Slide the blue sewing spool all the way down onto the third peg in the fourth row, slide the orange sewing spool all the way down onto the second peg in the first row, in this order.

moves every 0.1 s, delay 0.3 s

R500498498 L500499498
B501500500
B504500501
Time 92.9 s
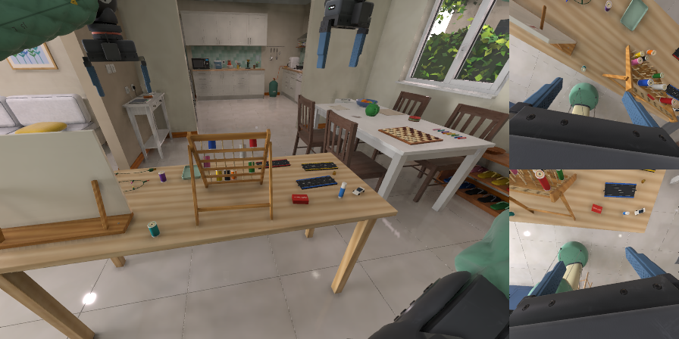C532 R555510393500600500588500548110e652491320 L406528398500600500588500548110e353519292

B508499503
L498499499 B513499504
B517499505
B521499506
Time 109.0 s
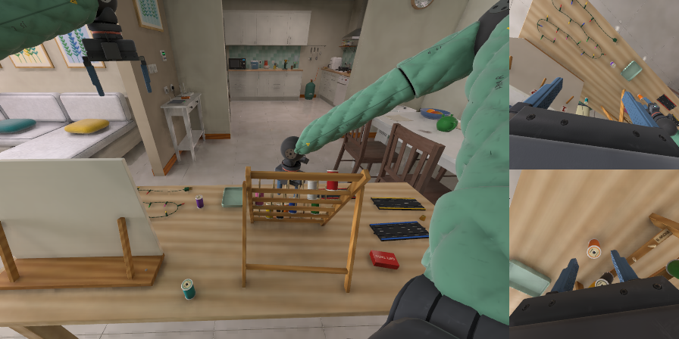C532 R533629400500600500581500441060e619491355 L406528397500600500588500548110e354519291

R501524499
R500519499
R499509499
R500502498
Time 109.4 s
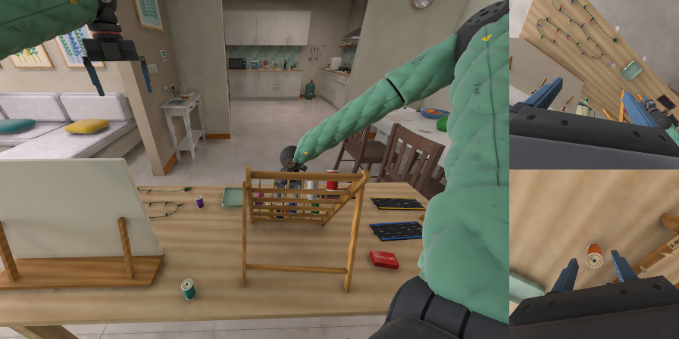C532 R533640400500600500581500441060e615496360 L406528397500600500588500548110e354519291

hold
hold
R500498499500500500460
R500499499500500500460
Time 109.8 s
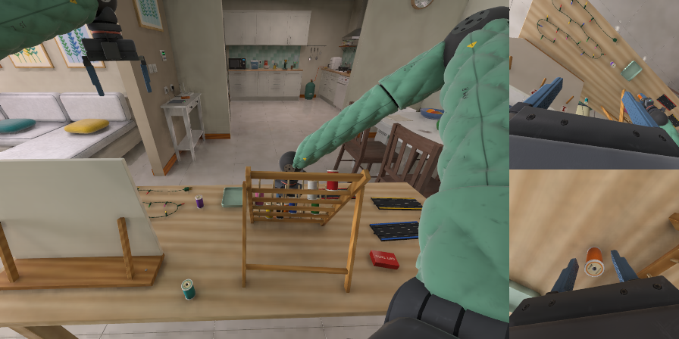C532 R533643400500600500581500441060e614497362 L406528397500600500588500548110e354519291

R500499499500500500460
R499498499500500500460
R499497498500500500467
R500498498
hold
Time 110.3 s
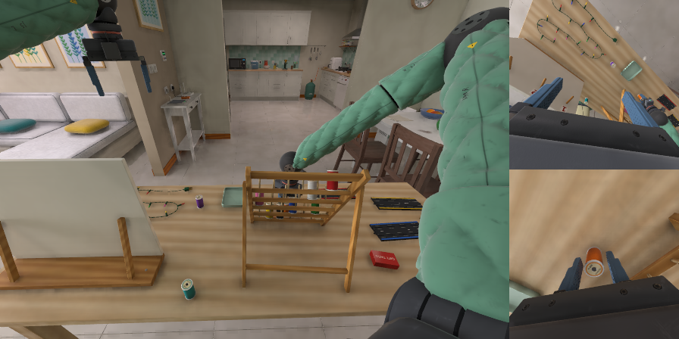C532 R533643400500600500581500441029e614497362 L406528397500600500588500548110e354519291

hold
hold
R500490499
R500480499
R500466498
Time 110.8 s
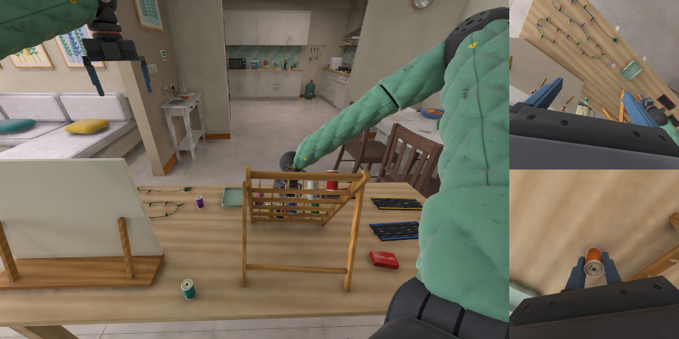C532 R533643400500600500581500441029e614497362 L406528397500600500588500548110e354519291

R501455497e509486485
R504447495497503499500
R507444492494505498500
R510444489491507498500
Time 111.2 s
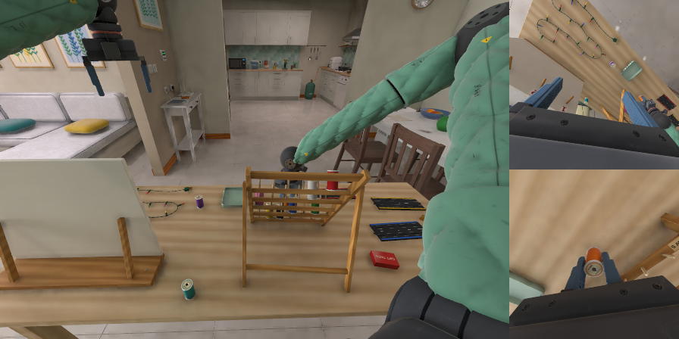C532 R533634400499600500581501441029e619492355 L406528397500600500588500548110e354519291

R513444487490508498500
R514444485489509498500e513490480
R514443483489510497500
R512443480488510497500
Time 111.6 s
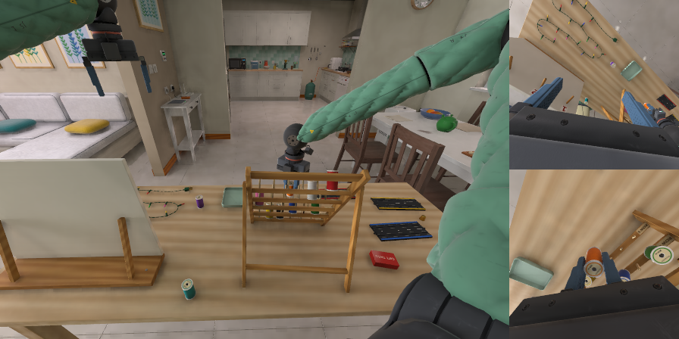C532 R537612397501600492576494435029e629487344 L406528397500600500588500548110e354519291

R510444478488510497500
R507444476488510498500e502487484
R505445473488510498500e499484484
R502446470488509497500e497484485
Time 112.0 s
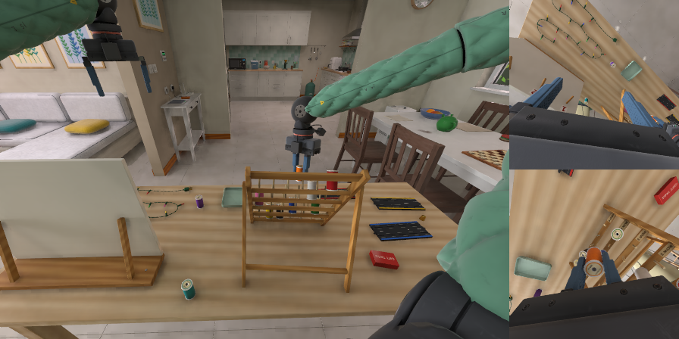C532 R542590390502597477567481428029e635482333 L406528397500600500588500548110e353519291

R501450468488509497500e497486486
R500461468488509498500e497489489
R499474469489509498500
R499491472493506498500
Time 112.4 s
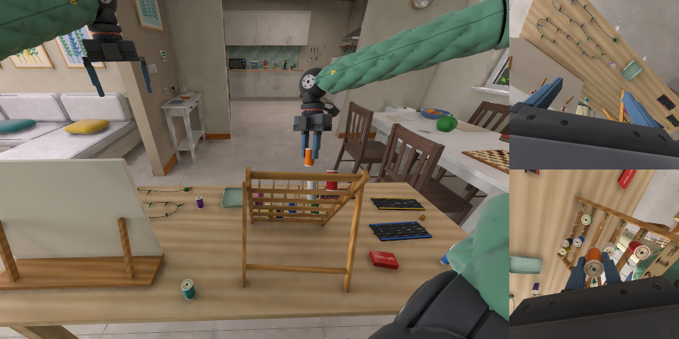C532 R544568380501592461556468424029e637476323 L406528397500600500588500548110e353520292

R499505476497503499500
R499514480
R499514486
R500508492
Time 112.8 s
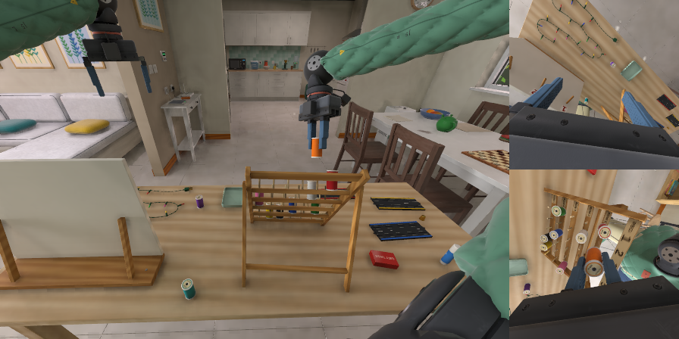C532 R544560368498587451547457423029e639474318 L406528398500600500588500548110e354519292

hold
R499499498
hold
hold
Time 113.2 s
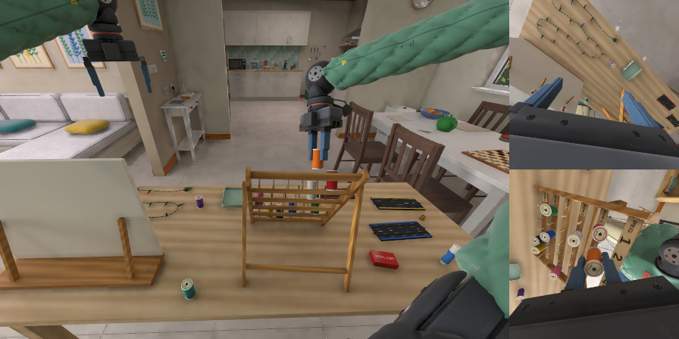C532 R544565364498587450547457423029e640475318 L406528398500600500588500548110e353519292

hold
R500502496e494499508
R500505494499500500500e494500509
R499506493
R499507493
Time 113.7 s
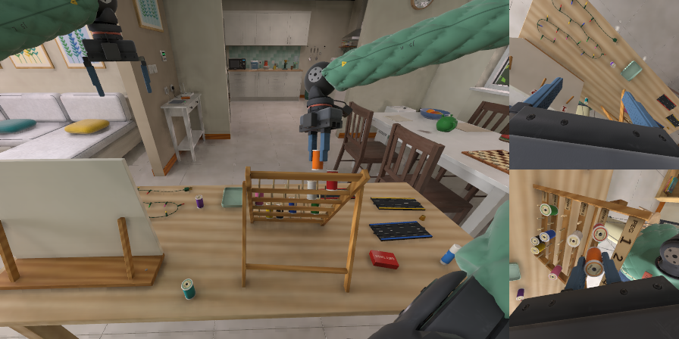C532 R544566364498587450547457423029e640475318 L406528398500600500588500548110e353519292

R499507493
R500509492
R500511490
R500514489
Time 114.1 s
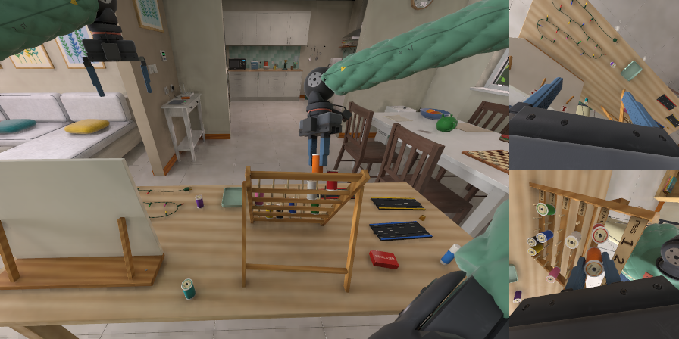C532 R543569362498586449547456423029e640476319 L406528398500600500588500548110e353519292

R499514490e496503510
R499513490
R499507494
hold
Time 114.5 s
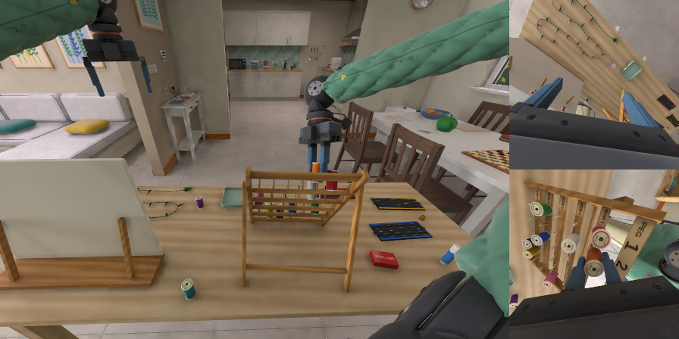C532 R543575358498586449547456423029e641477320 L406528398500600500588500548110e353519292

hold
hold
R500499497500499500514
R500499497500500500513
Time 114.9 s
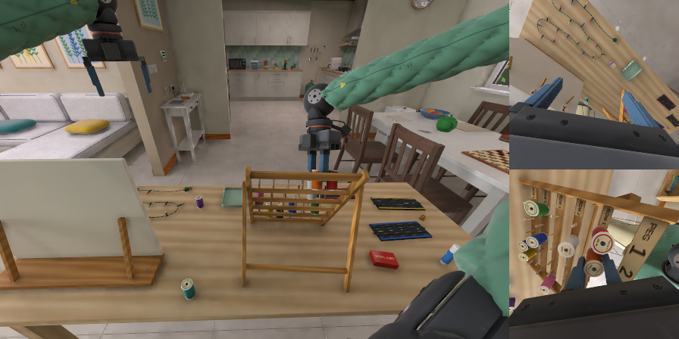C532 R543577357498586449547456423029e641477320 L406528398500600500588500548110e353519292

hold
R500499498501500500500
hold
hold
hold
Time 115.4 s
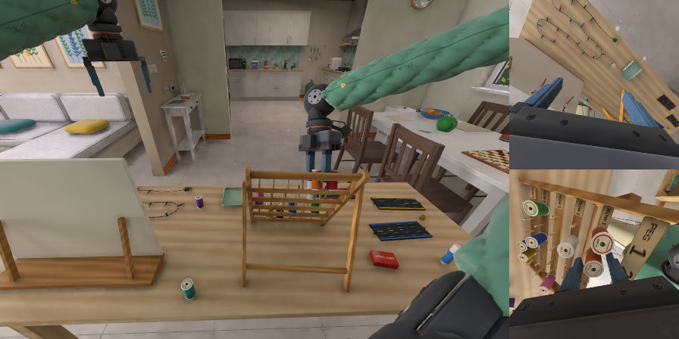C532 R543577356498586449547456423042e641478320 L406528398500600500588500548110e354519292

R500492503
R500484507
R500477511
R500473514499500500507e490493505
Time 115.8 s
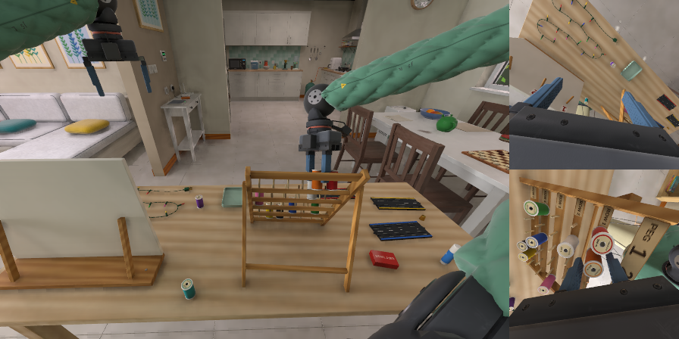C532 R543577357498586450547456423042e641478320 L406528398500600500588500548110e353519292

R500468516e488491505
R500464518500500500515e488491504
R501461519e489491504
R501460520501500500503
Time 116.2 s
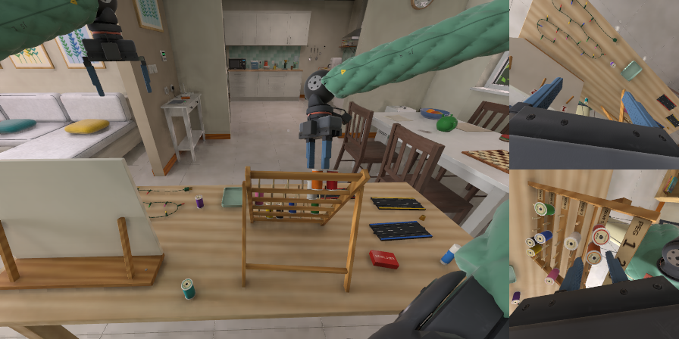C532 R543566363498586449547456424049e640475319 L406528397500600500588500548110e353519292

R501467516
R500479510
R500489504
hold
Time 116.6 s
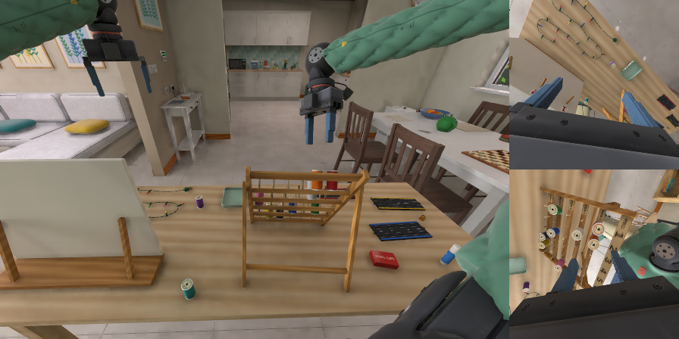C532 R544552372498587450547457423060e638472317 L406528397500600500588500548110e354519292

hold
hold
hold
hold
